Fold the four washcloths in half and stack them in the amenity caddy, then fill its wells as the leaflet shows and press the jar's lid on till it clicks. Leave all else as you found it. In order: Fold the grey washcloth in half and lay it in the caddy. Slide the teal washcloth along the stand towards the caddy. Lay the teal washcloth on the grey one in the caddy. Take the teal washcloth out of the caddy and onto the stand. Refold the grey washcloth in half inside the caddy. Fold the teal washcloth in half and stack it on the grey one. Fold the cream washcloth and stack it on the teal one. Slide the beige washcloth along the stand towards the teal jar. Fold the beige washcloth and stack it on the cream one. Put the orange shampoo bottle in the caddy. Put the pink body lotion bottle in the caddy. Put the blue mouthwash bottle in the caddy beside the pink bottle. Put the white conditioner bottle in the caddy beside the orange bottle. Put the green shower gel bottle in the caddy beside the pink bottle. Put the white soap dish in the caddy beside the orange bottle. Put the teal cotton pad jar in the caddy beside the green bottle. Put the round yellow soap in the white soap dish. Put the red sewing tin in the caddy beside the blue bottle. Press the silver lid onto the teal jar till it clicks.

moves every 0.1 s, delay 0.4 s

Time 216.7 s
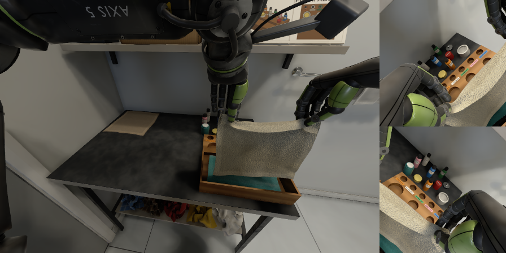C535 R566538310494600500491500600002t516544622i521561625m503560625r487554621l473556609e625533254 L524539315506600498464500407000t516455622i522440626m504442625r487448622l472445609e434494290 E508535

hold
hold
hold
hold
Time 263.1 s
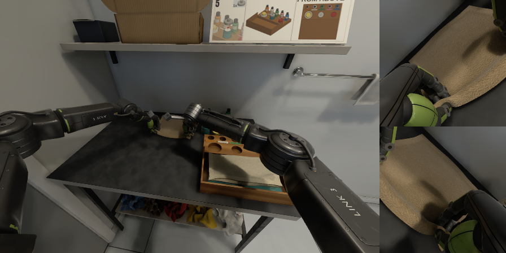C535 R493605379494600502491498600002t517545621i521561625m504563624r488558622l473560609e558557304 L451606386507600500464502407001t518455621i522440625m505439625r487444622l472443609e398543301 E508535

R501470477499500500500t502519490m500492497 L502469475i498518493m500508497r500501500l500501500
R501472472t502521490i498483494m500492497r500498500l500498500 L503471470499500501500
R501473471 L502472470t501479490
R501471473499500501500e512481496 L501470471
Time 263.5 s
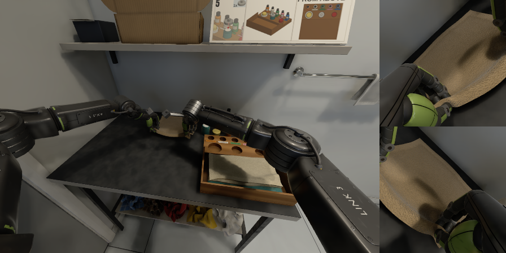C535 R493598375494600501491498600001t517545621i522561625m504562625r488557621l473559609e561552303 L451599382507600499464502407000t518455621i522440626m505440624r487445622l472443609e395540297 E508535

R500469475t502521489i499482493m501491496r500499500 L500469473499501500500e490490485
R499467476l500499500 L500468474t501479489r500501500e491489485
R499466478r500499500 L500467476i498519493m500508497e492490486
R501466480 L501466478e494491488
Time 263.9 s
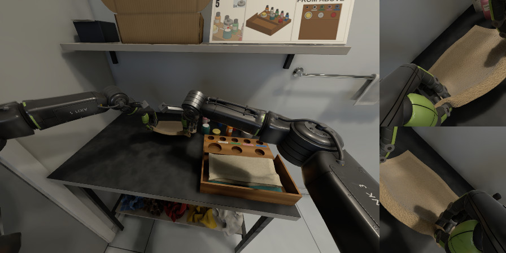C535 R493586363494600501491499600001t516545622i520561626m503561625r488556621l473558609e567545302 L452587370506600499464501407000t518455622i522440626m505440625r487445622l472444609e389536290 E508535

R503464482 L503464481l500501500
R505463485 L505463485t501478489
R508462488 L507462487
R510462489 L510461489
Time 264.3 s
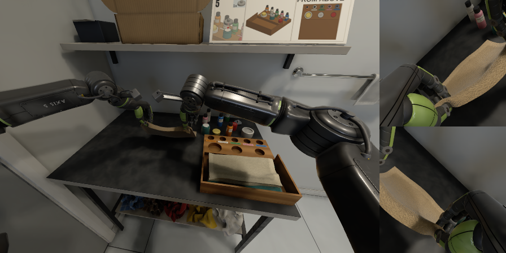C535 R493572354494600500491499600001t516545622i520561626m504561625r488555622l473557609e569537301 L452573360507600498464501407000t518455622i522440626m504441625r487446622l472444609e385531284 E508535

R512463489 L513463489r500501500
R515465488 L515466487e510481500
R519468486 L519469485
R524471483 L523471484
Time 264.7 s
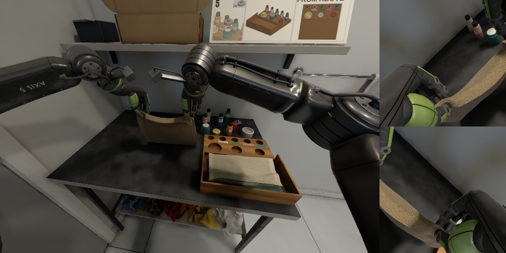C535 R496556349494600500491499600001t516545622i520561626m504561625r488555621l473557609e571529298 L454557355507600498464500407000t518455622i522440626m504441625r487446622l472445609e387526283 E508535

R528474482 L527474483
R531477482 L531477481
R532483481e526494486 L533483481
R533489481e528497485 L533489481
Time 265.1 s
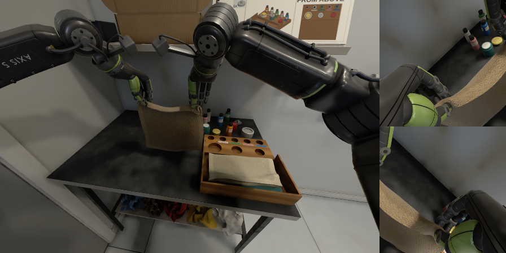C535 R504543343494600500491499600001t516545622i520561626m504561625r488555621l473557609e577523294 L462544349507600498464500407000t518455622i522440626m504441625r487447622l472445609e391518283 E508535

R533493481 L533493481
R534496481499500500500 L533496481e519484501
R534496481 L534496480e521483501
R535497481 L535496480e522484502
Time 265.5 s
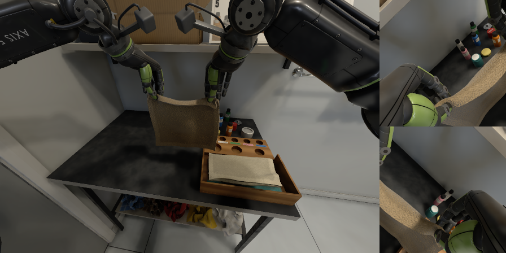C535 R517535336494600500491499600001t516545622i520561626m504561625r488555621l473557609e588521288 L475536342506600498464500407000t518455622i522440626m504441625r487447622l472445609e398511285 E508535

R536497480 L536497480e524484503
R536498480 L536498480e525485502
R535497480 L535498480
R535498479 L534498479
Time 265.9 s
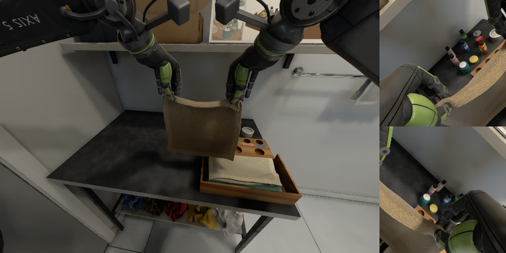C535 R532534328494600500491499600001t516545622i520561626m504561625r488555621l473557609e600523282 L490535334506600498464500407000t518455622i522440626m504441625r487447622l472445609e407504286 E508535

R534499479 L533499479
R533501479 L533500479
R530502481 L530502480e527488497
R527504483 L526505482e524490496
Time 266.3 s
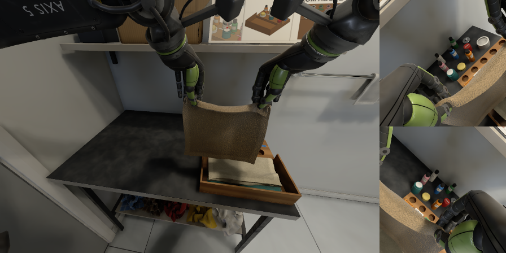C535 R547533320494600500491499600001t516545622i520561626m504561625r488555621l473557609e612527272 L505534326506600498464500407000t518455622i522440626m504441625r487447622l472445609e418498287 E508535

R521505485 L521505486
R514504489 L515504490
R508501494 L508502494
hold
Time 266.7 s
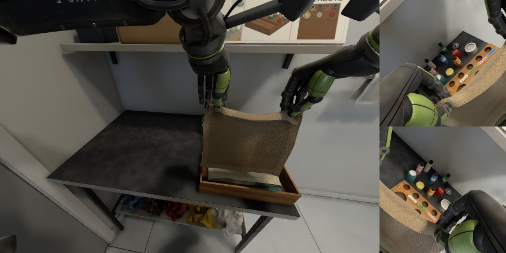C535 R561535312494600500491500600001t516545622i520561626m504561625r488555621l473557609e621533262 L519536318506600498464500407000t518455622i522440626m504441625r487447622l472445609e429493286 E508535

R499499499 L499499499
hold
hold
hold
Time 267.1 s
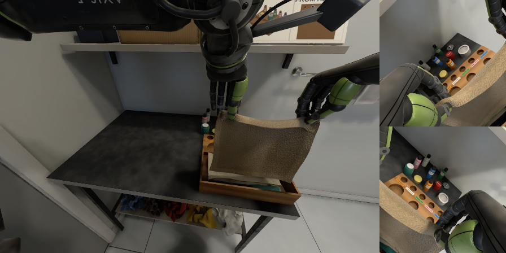C535 R565536309494600500491500600001t516545622i520561626m504561625r488555621l473557609e623535258 L523537315506600498464500407000t518455622i522440626m504441625r487447622l472445609e433492286 E508535

hold
R497499500 L497499500
hold
R498499500
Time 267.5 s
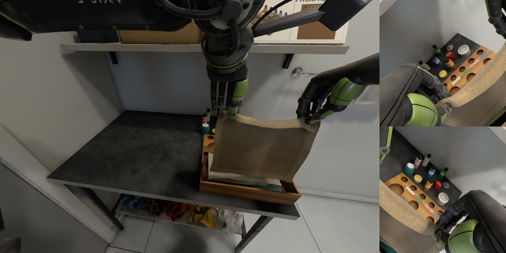C535 R565536309494600500491500600001t516545622i520561626m504561625r488555621l473557609e624535258 L524537315507600498464501407000t518455622i522440626m504441625r487447622l472445609e433492286 E508535

hold
hold
hold
hold
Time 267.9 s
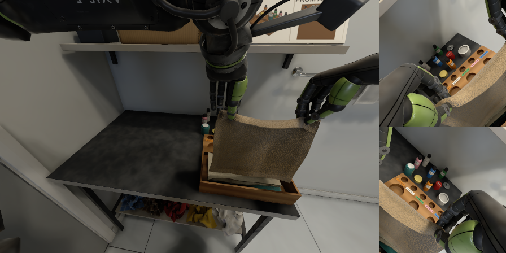C535 R565536309495600500491500600001t516545622i520561626m504561625r488555621l473557609e623535258 L523537315507600498464501407000t518455622i522440626m504441625r487447622l472445609e433492286 E508535

hold
hold
hold
hold
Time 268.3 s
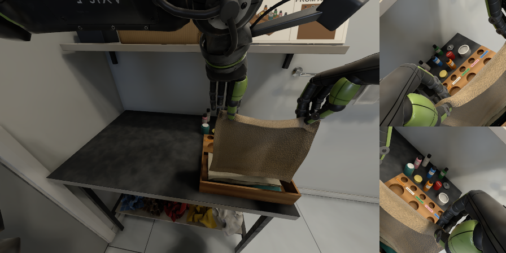C535 R565536309494600500491500600001t516545622i520561626m504561625r488555621l473557609e623535258 L523537315507600498464500407000t518455622i522440626m504441625r487447622l472445609e433492286 E508535

hold
hold
hold
R499504499 L499504499
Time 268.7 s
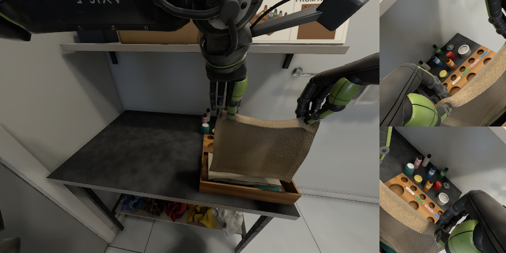C535 R565536309494600500491500600001t516545622i520561626m504561625r488555621l473557609e623535258 L523537315507600498464501407000t518455622i522440626m504441625r487447622l472445609e433492286 E508535

R499511498 L499510498
R499517498 L499516498
R500521499e507510490 L500520499
R500523500e507510489 L500523500
R500523501 L499523501
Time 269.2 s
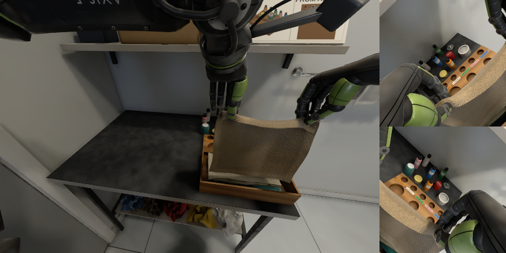C535 R565538309495600500491500600001t516545622i520561626m504561625r488555621l473557609e624536257 L523538315507600498464501407000t518455622i522440626m504441625r487447622l472445609e433492287 E508535

R500521505 L500520505
R500517510 L500518510
R501515515 L501516515e505505507
R502515520 L502514520
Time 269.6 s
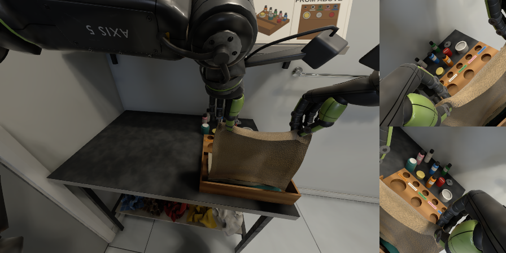C535 R565548309495600500491500600001t516545622i520561626m504561625r488555621l473557609e627541253 L523548315507600498464501407000t518455622i522440626m504441625r487447622l472445609e433494289 E508535

R503515522 L503514522
R503514522 L503514522
R502514520 L502514521
R502515520 L502514520
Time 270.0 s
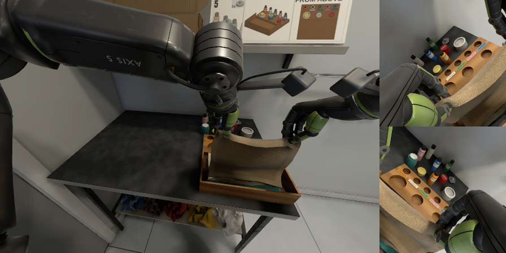C535 R566555314494600499491500600001t516545622i520561626m504561625r488555621l473557609e627544254 L524556320506600498464500407000t518455622i522440626m504441625r487447622l472445609e435497292 E508535

R502515520 L502514520499500500500
R502515520499500500500 L502515521
R502516518 L502516518499500500500
R502517515498500500500 L501516514498500500500
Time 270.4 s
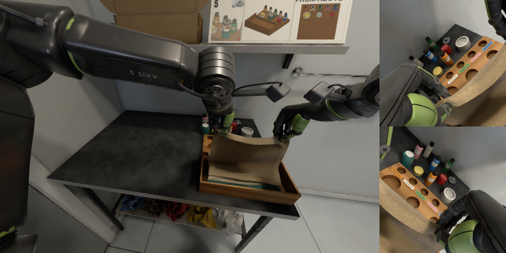C535 R567562323494600499491500600001t516545622i520561626m504561625r488555621l473557609e626547257 L526562329506600498464500407000t518455622i522440626m504441625r487447622l472445609e437502298 E508535

R501518508496500500500 L500518509496500500500
R499519503494500500500 L500520503494500501500m500509497e506510508
R499519498491499501500 L499520498491501502500
R498518494488499502500 L499518494488501502500
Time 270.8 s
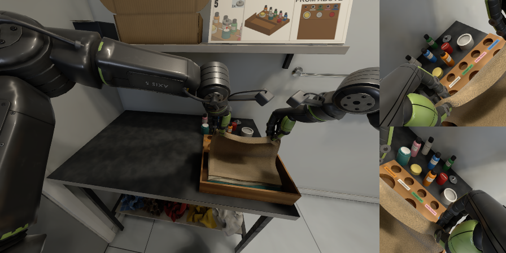C535 R568569332494600497491502600001t516545622i520561626m504561625r488555621l473557609e625550261 L527569338506600495463498407000t518455622i522440626m504441625r487447622l472445609e440507302 E508535

R497515487486499502500e498500504 L497516487486501502500t501477488i497519492m501508496l500501500e503510506
R496511482485498502500e499498502 L496512482486502502500e500512507
R496507481487498502500 L496508481487502501500
R496506484489499502500m500492497 L497506484488502501500
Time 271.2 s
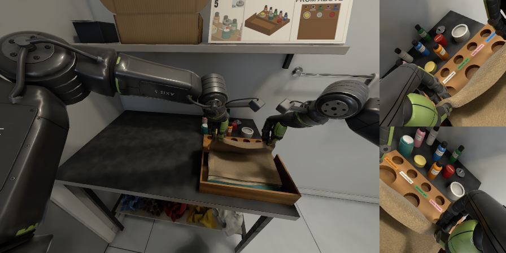C535 R569578333492599486490513599001t516545622i520561626m504561625r488555621l473557609e624553263 L527578338503599484463486408000t518456622i522440626m504441625r487447622l472445609e441513306 E508535

R497504487491499501500 L497504488491501501500i501519493m500507497
R498502491493499501500t502522489 L498501491494501501500
L498500495
R499499498i500481493m501492497 L499499498499500500500
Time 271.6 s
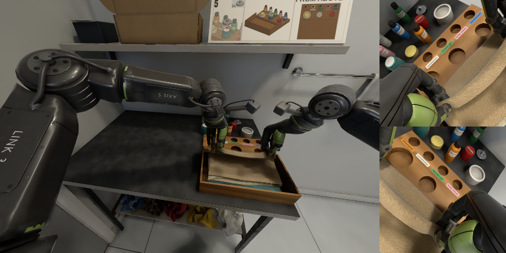C535 R567583325490594466487533594001t516545622i520561626m504561625r488555621l473557609e623553264 L526584331501593464461467414000t516455622i519441626m504443625r487447622l472446609e441517309 E508535

hold
hold
Rt503523488m501491496r500499500l499499500
Rm500492496
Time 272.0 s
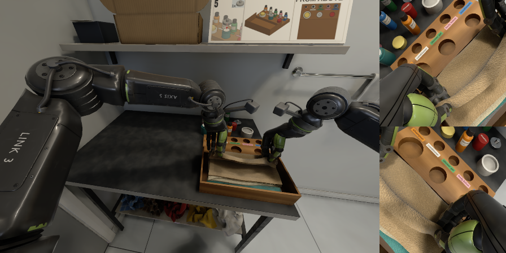C535 R567584322490590458486540591001t516545622i519561626m504560625r488555621l473557609e623553264 L525584327499590457461460417000t517456622i521441626m504443625r487447622l472446609e441519310 E508535

R499499498t501511494i501490496m500498498r499505501l499505501 L499499498t500488494i499510496m500500499r500494501l499494501
Rt499489501i502505499m500509500r500512501l499515501 Lt498510501i500494499m500489501r500488501l499487501
R499499498t499473502i501515499m500516500r500522500l500520500 L498499498t498526503i500483500m500485501r500477500l500478500
Rt499470502i501517500l501517499 Lt498529502i500482499m500486500r501482499
Rt499478501m500510500 Li500486500m500488500l501488499
Rt500492500r500505500l500505499 Lt500509500i500495500m500493500r500495500l501494499
Ri500501500r500502500 Lt500501500
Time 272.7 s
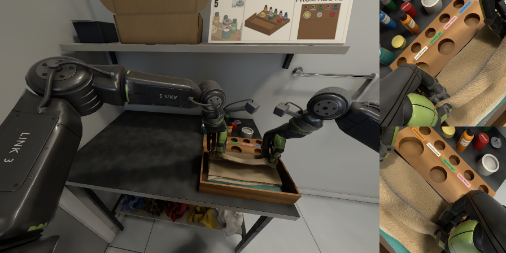C535 R567584321490590459486540591007t516541622i521562625m504565625r487562622l472565610e623553264 L525584327499590457461460417006t516459622i521439625m504437625r487439622l471437610e441519310 E508535

Lm500499500
Lt500499500r500499500
hold
hold
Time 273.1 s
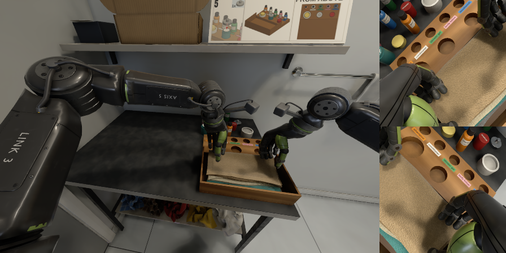C535 R567584321490590459486540591047t515515624i521578625m504577625r488577622l472579609e623553264 L525585327499590457461460417047t515485624i521422625m504423625r488424622l472421609e441519310 E508535

R499498499
R498493499501500500500 L499494499501500500500
R498487499503500499500 L499488499503500500500
R499482500505501499500 L499482499505499499500
R500480500506501499500 L499480500506499499500
R500480500508501499500 L499480500508499499500
R500481500510501498500 L498482501510499499500
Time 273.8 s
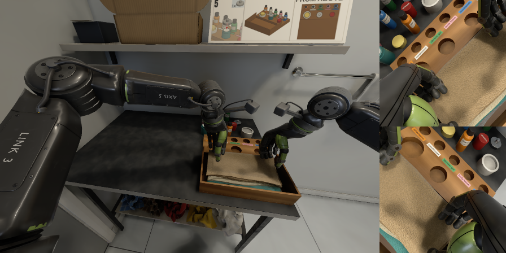C535 R567583321490591459486539591047t515516624i521578625m504578625r487578622l472580609e623552264 L525583327499591458461461417046t515484624i521423625m504423625r487422622l472420609e440517309 E508535

R501483501511501498500 L497484501511499498500
R502485501511501498500 L496486502511499498500e495484488
R502489501509501498500 L497489502510499499500
R501493501507501499500 L498493501507499499500
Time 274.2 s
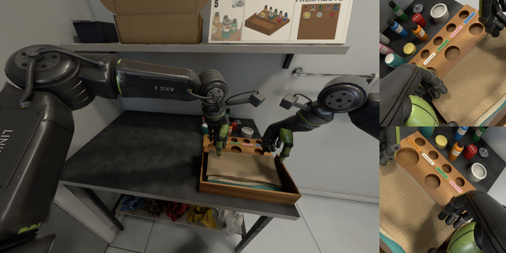C535 R567575322490595469488529595047t515516624i521578625m504578625r487578622l472580609e624550262 L525575328501595468462471412046t515484624i521423625m504423625r487422622l472420609e439512305 E508535

L498497500
hold
R499499499
hold
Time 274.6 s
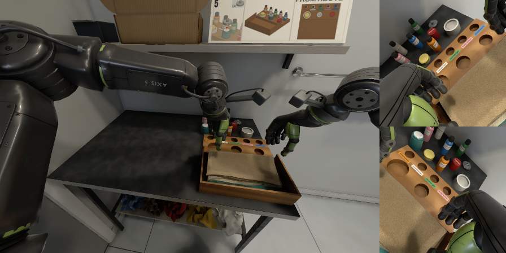C535 R568570323493598484490515598047t515516624i521578625m504578625r487578622l472580609e626549259 L525570330503598483463485408046t515484624i521423625m504422625r487422622l472420609e438506301 E508535

hold
hold
B500500504
B500500515
